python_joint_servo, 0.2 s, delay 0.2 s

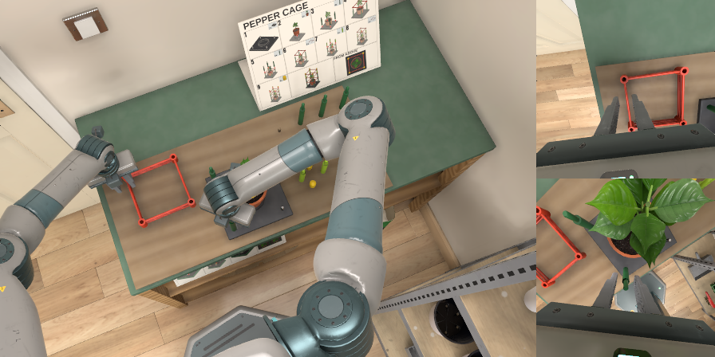R joints 64 47 -103 124 -124 75 -42, 419 -219 118, 0 0 -100, -82 -58 0, 38. L joints 74 0 -113 53 91 -62 48, 677 -21 81, 0 0 -100, -15 -99 0, 30. Torso joints 911. Base. Camera 114 -140 1428, 26 -16 -95, -54 -84 0
right.servo_j([1.125, 0.824, -1.800, 2.168, -2.159, 1.310, -0.725])
right.gripper.move(0.038)
left.servo_j([1.300, 0.003, -1.975, 0.933, 1.580, -1.085, 0.834])
left.gripper.move(0.030)
torso.move(0.911)
base.move(0.000, 0.000, 0.000)

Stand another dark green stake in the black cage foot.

right.servo_j([1.300, 0.885, -1.734, 2.311, -1.957, 1.420, -0.715])
right.gripper.move(0.041)
